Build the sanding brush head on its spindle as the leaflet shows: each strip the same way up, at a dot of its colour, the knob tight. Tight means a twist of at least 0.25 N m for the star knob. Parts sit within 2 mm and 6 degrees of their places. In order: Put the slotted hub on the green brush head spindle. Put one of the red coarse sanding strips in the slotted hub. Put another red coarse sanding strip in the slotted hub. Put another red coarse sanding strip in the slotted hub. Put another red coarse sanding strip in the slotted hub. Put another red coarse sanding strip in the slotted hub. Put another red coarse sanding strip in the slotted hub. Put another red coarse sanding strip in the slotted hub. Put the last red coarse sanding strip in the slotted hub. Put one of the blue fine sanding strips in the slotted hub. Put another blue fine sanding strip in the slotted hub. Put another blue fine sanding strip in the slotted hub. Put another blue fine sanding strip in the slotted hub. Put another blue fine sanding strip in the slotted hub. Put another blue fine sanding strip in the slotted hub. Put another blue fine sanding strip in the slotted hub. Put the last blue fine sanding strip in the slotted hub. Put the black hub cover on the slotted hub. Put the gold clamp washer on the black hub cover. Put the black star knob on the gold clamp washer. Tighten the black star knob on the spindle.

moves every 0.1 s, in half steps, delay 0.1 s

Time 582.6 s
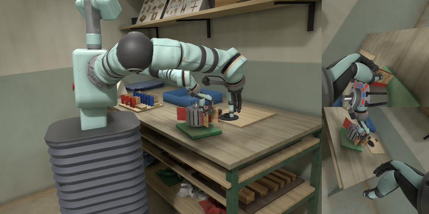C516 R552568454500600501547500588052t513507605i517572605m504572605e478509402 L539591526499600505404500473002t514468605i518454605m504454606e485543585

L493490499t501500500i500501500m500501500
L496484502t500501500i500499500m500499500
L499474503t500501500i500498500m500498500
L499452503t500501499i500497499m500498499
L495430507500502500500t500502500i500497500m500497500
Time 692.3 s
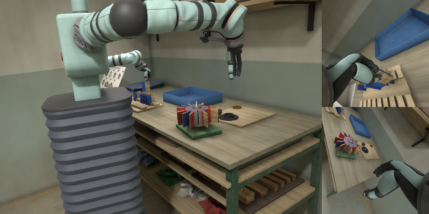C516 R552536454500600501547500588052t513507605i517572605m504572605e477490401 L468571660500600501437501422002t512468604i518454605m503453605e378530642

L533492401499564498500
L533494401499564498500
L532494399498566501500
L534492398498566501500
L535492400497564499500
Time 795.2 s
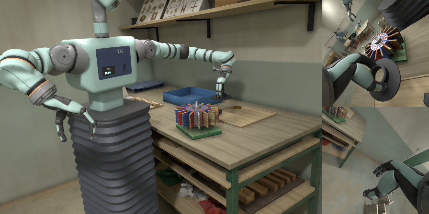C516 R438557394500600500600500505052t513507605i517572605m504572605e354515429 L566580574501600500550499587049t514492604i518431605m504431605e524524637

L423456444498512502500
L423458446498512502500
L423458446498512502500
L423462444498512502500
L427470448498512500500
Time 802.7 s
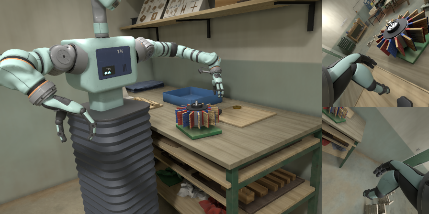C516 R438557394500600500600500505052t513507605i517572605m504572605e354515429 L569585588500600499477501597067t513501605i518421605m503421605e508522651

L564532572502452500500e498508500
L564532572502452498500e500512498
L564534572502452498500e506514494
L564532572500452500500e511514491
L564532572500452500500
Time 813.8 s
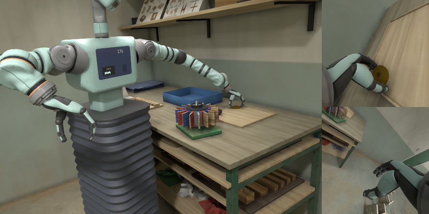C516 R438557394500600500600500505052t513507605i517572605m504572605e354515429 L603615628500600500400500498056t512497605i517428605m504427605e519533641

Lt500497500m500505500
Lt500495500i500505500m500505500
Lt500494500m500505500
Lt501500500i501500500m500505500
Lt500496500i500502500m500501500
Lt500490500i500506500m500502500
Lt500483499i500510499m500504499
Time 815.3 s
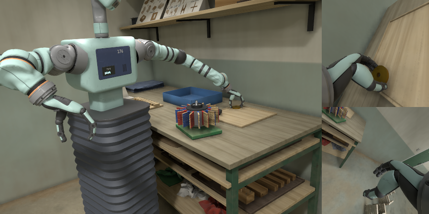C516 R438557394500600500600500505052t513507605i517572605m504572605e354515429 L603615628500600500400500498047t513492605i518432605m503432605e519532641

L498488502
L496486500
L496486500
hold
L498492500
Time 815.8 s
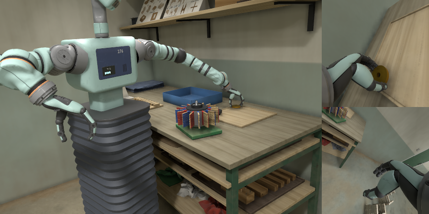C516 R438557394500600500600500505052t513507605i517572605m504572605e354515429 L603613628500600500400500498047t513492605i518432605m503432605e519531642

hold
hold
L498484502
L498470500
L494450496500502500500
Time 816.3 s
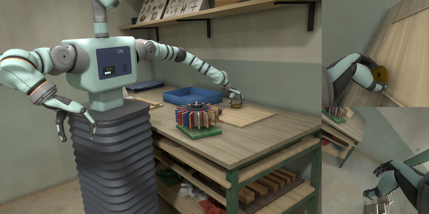C516 R438557394500600500600500505052t513507605i517572605m504572605e354515429 L603611628500600500400500498047t513492605i518432605m503432605e519529642

L489432489500506500500
Re500502500 L472436464502520502500e504416502
L457446438502532508500
L454456421505538514500
L457460411507542518500
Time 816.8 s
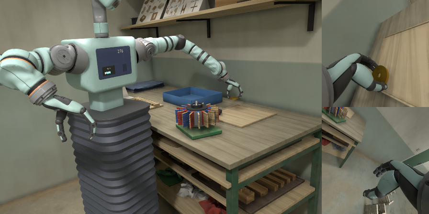C516 R438557394500600500600500505052t513507605i517572605m504572605e354515429 L597597618496600502401496515047t513492605i518432605m503433605e519511643

L461460408509542523500
L463458408511542523500
L459460408511544523500
L455460409509546521500
L447462415507548518500
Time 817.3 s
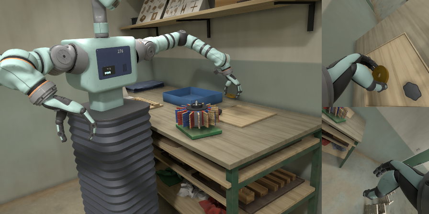C516 R438557394500600500600500505052t513507605i517572605m504572605e354515429 L586587593480597517418474551047t513492605i518432605m503433605e523505639

L436464420503550514500
L426466428498550508500
L419466435492550504500
L415468441484550499500
L411472447478550497500
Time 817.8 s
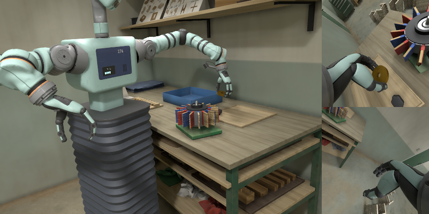C516 R438557394500600500600500505052t513507605i517572605m504572605e354515429 L565577572485596524456472585047t513492605i518432605m503432605e524500637

L407476449476548495500e491384453
L409478449474546493500e490414459
L415476449474544493500
L419476449476542495500
L430478454480538497500
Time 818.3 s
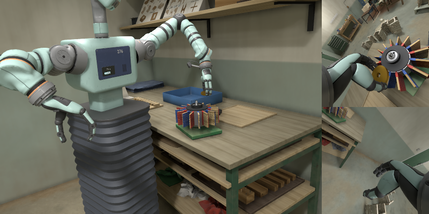C516 R438557394500600501600500505052t513507605i517572605m504572605e354515429 L541572556499600506496493600047t513492605i518432605m503433605e521482630

L444484459486532501500
L458500464492526502500
L472518470496520500500
L487522483498510500500e515604519
L496520496
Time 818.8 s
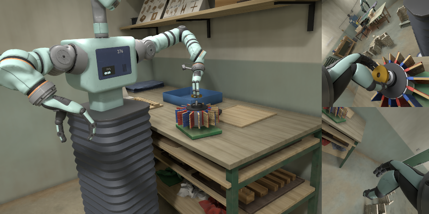C516 R438557394500600500600500505052t513507605i517572605m504572605e354515429 L532573547500600500518500598047t513492605i518432605m503433605e524499636

L498510502
hold
L498496500t502483498i498511499m501507498
hold
hold
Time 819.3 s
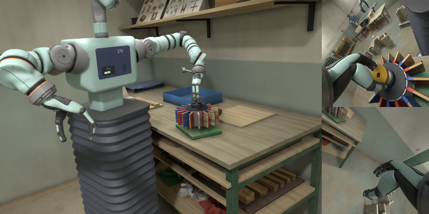C516 R438557394500600500600500505052t513507605i517572605m504572605e354515429 L531575547500600500518500598047t513492605i517432605m504433605e525506637

hold
hold
hold
Lt499483498
hold
hold
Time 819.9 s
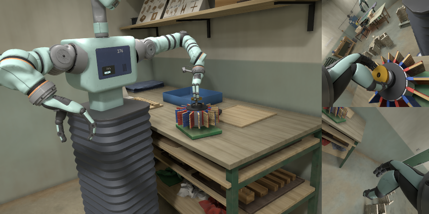C516 R438557394500600500600500505052t513507605i517572605m504572605e354515429 L531575547500600500518500598047t513492605i517432605m504433605e525506637

L498496504
hold
hold
hold
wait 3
L498500500
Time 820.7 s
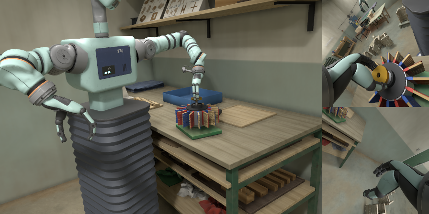C516 R438557394500600500600500505052t513507605i517572605m504572605e354515429 L531575547500600500518500598047t513492605i517432605m504433605e525506637

L498502496502502502500
L498504496
L498506500
L498508502
L498508502
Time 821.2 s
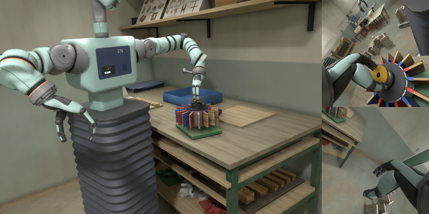C516 R438557394500600500600500505052t513507605i517572605m504572605e354515429 L531577546499600501519500598047t513492605i517432605m504433605e526510636

L498508502
L498508502
L500508502
L500506502
L498506502
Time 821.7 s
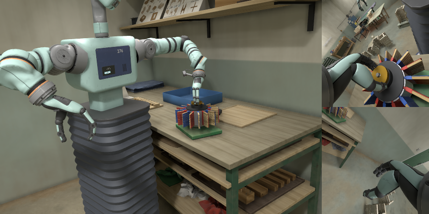C516 R438557394500600500600500505052t513507605i517572605m504572605e354515429 L531581547499600501519500598047t513492605i517432605m504433605e526514637

hold
hold
hold
Lt499489499i500507499m500504499
Lt500497500i500502500m500501500
Lt500501500i500499500m500499500
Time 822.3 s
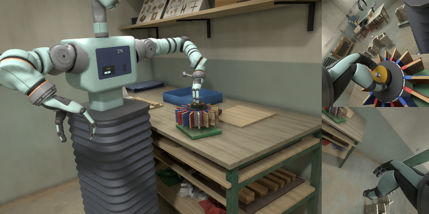C516 R438557394500600500600500505052t513507605i517572605m504572605e354515429 L531581547499600501519500598048t512493604i517432605m504433605e526514637

Lt500501500i500498500m500499500
Lt500502500i500498500m500498500
Lt500502500i500497500m500497500
Lt500506500i500493500m500493500
Lt500504500i500494500
Lt500502500m500495500
hold
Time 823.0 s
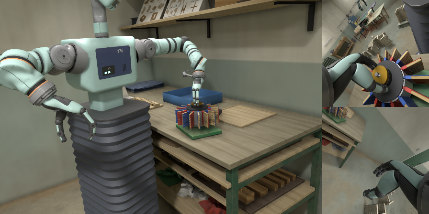C516 R438557394500600500600500505052t513507605i517572605m504572605e354515429 L531581547499600501519500598062t512499605i517424605m503425605e526514637

hold
Li501500500
hold
L500496502
L500494502
L498488502
L498478502
L500460502
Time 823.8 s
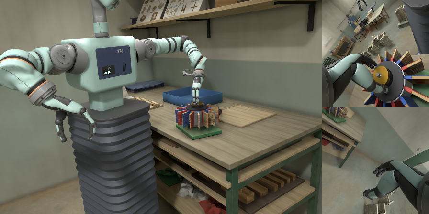C516 R438557394500600500600500505052t513507605i517572605m504572605e354515429 L531580547499600501519499598062t512499604i518424605m503424605e526513637

L508446506502498496500
L527446520507498488500
L546454533511500483500t500499500
L560466541509500486500
L568476544502500496500
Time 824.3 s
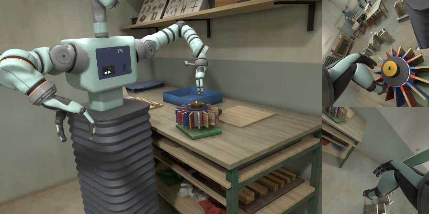C516 R438557394500600500600500505052t513507605i517572605m504572605e354515429 L541567553508599507518492598062t512498604i518424605m503424605e522485632

L564486542491498510500
L552494535487498517500
L535496526491500512500
L517496515496500504500
L504496506
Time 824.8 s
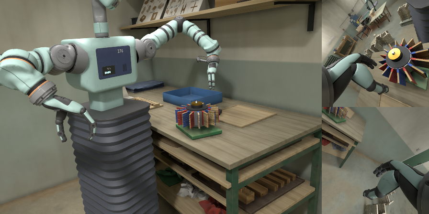C516 R438557394500600500600500505052t513507605i517572605m504572605e354515429 L553565560500600500517500599061t512498604i518424605m503424605e521485633

hold
hold
hold
B498500500
B489498499
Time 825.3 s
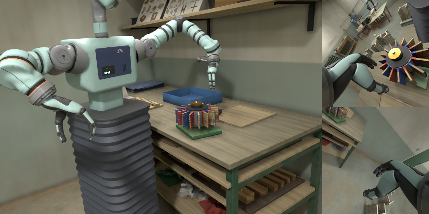C516 R438557394500600500600500505052t513507605i517572605m504572605e354515429 L553565561500600500517500599061t512498604i518424605m503424605e521485633

B474496497
B460495496
B451494495
L485490511 B449493495
B453493496
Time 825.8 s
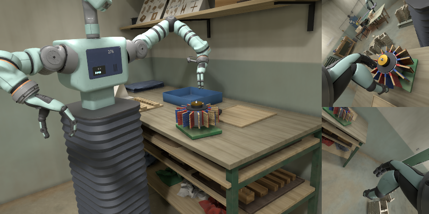C516 R420557405500600500600500504052t513507605i517572605m504572605e338514440 L537565570500600500518500598061t512498604i518424605m503424605e508483641

B462495497
B476497498
hold
hold
hold
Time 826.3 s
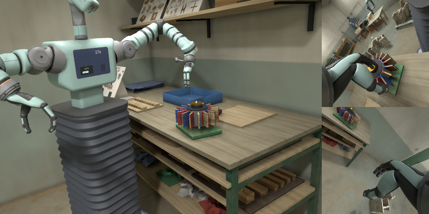C516 R406557413501600500600499503052t513507605i517572605m504572605e324516450 L525565577500600500519500598061t512498604i518424605m503424605e495486650

hold
hold
hold
hold
hold
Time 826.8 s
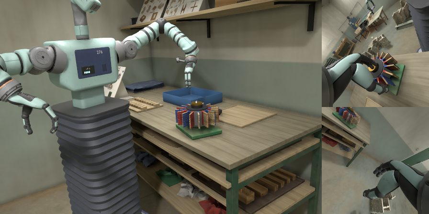C516 R406557413501600500600499503052t513507605i517572605m504572605e324515450 L525565577500600500519500598061t512498604i518424605m503424605e495485649

hold
L508504504t500499500i500501500m500501500
L516510511502500500500
R496496504 L529520519508500498500
L545530528516500497500
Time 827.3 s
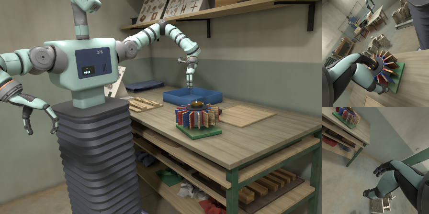C516 R407557412500600500600500503052t513507605i517572605m504572605e324515450 L529567578500600502519498598060t512497604i518425605m503424605e496487650

L561538534524500495500
L573546536530498493500
L575550539522498493500
L573552540
L571554540494500500500
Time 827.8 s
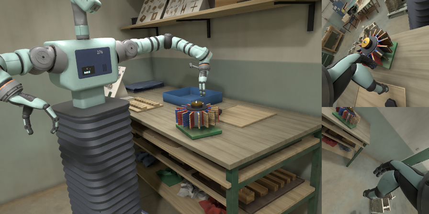C516 R407557412500600500600500503052t513507605i517572605m504572605e324515450 L549582590503598521518479596060t512497604i518425605m503425605e504512649

L567558542480500503500
L565558542474500503500
L563554540476500501500
L549546530484500499500
L533538519492500500500
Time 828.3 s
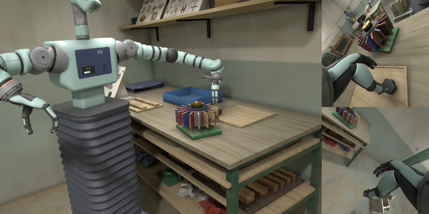C516 R407557413500600500600500503052t513507605i517572605m504572605e324515450 L565596599499600502518498598060t512497604i518425605m503425605e506529643

L520528511
L506520504
L500510502
hold
L498496500
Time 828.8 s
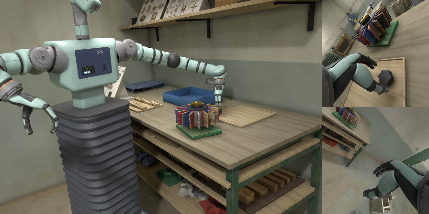C516 R407557412500600500600500503052t513507605i517572605m504572605e324515450 L569603601500600500519500598060t512497604i518425605m503425605e509537636

hold
hold
hold
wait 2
L498506502
L498514504498500500500
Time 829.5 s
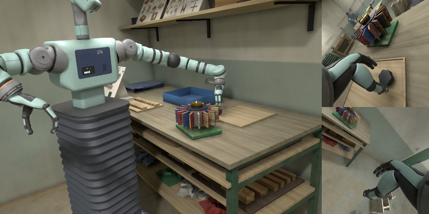C516 R407557413500600500600500503052t513507605i517572605m504572605e324515450 L569604601500600501519499598060t512497604i518425605m503425605e508537636

L498524502
L498530500
L498526502
L498518502
L498508500
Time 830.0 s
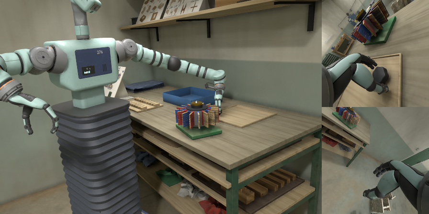C516 R407557412500600500600500503052t513507605i517572605m504572605e324515450 L569611601500600500518501598060t512497604i518425605m503425605e509541632

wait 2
Lt500497500i500503500m500503500
Lt500495500i500505500m500505500
Lm500505500
Lt500495500i500505500m500505500
Lt500495500i500505500m500505500
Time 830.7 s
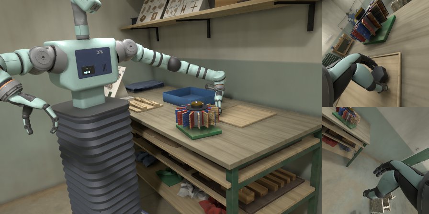C516 R407557412500600500600500503052t513507605i517572605m504572605e324515450 L569611601500600500519500598052t513493604i518429605m504429605e509542631

Li500505500m500505500
Lt500496500i500505500m500505500
Lt500496500i500505500m500505500
Lt500496500i500505500m500505500
Lt500501500i499500500m500505500
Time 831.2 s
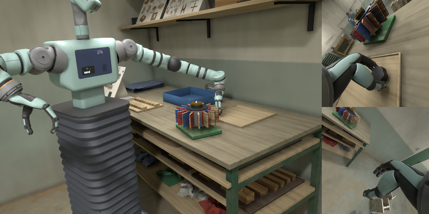C516 R407557412500600500600500503052t513507605i517572605m504572605e324515450 L569611601500600500519500598039t513488605i518436606m504437605e509542631

Lt500496500i500502500m500501500
Lt501487498i500507498m500502499
Lt502478496i500513497m500504498
Lt502477495i499514497m500506498
L498496502t502477495i499515497m500508498
L498490502
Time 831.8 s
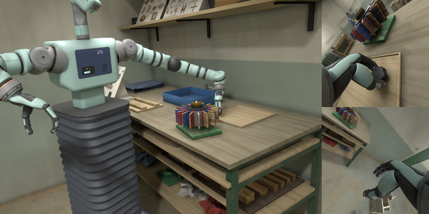C516 R407557413500600500600500503052t513507605i517572605m504572605e324515450 L569611601500600500519500598036t513486604i518437605m503438605e509542631

L498484502t501478495
L498478500
L498476500
L498478502
L498482502
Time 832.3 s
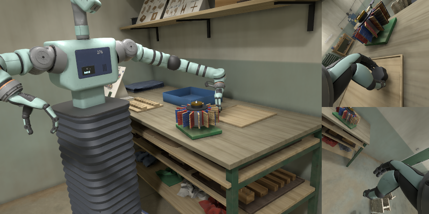C516 R407557413500600500600500503052t513507605i517572605m504572605e324515450 L569607601500600500518500598036t512486605i518438605m503438605e508540634

L498488500
hold
hold
L498486500
L498472500
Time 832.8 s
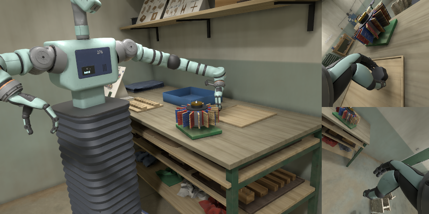C516 R407557412500600500600500503052t513507605i517572605m504572605e324515450 L569605601500600500519500598036t512486605i518438605m503438605e508539635

L494450498500498500500
L488434490500494500500
L477432469498486500500
L462436449498478500500
L450442434500472500500
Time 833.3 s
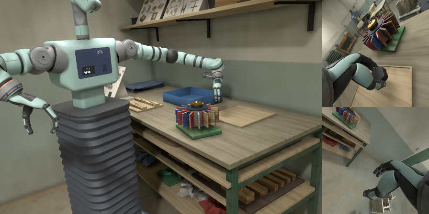C516 R407557413500600500600500503052t513507605i517572605m504572605e324515450 L565591596500600500510500599036t512486605i518438605m503438605e506530643

L446448428500470500500
L444450426498468502500
L444452424498468502500
L444452424498468500500
L446450426498468500500
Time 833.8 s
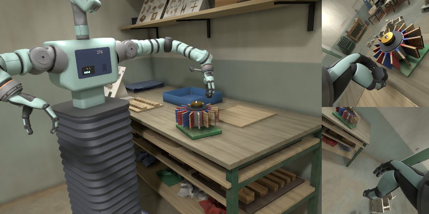C516 R407557412500600500600500503052t513507605i517572605m504572605e324515450 L550576573501600501478499597036t512486605i518438605m503438605e503510650

L446450426498468502500
L444450424498470502500
L444454426498470502500
L448462430498468500500
L460494445498474500500
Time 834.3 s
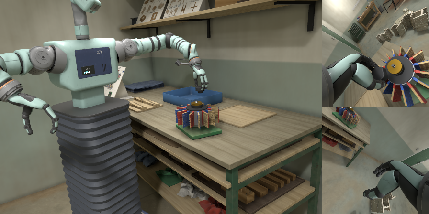C516 R407557412500600500600500503052t513507605i517572605m504572605e324515450 L535564553500600501450500587036t512486605i518438605m503438605e507509644

L473526461498482500500
L487534480498490500500
L494526496
L498514504
hold
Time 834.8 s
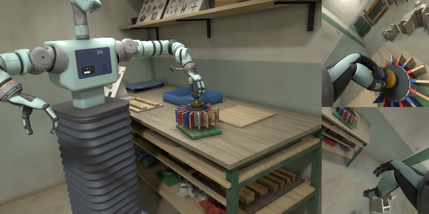C516 R407557412500600500600500503052t513507605i517572605m504572605e324515450 L532571547500600500443501582036t512486605i518438605m503438605e510517640

L498496502
hold
hold
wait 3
L498500502
L498504502
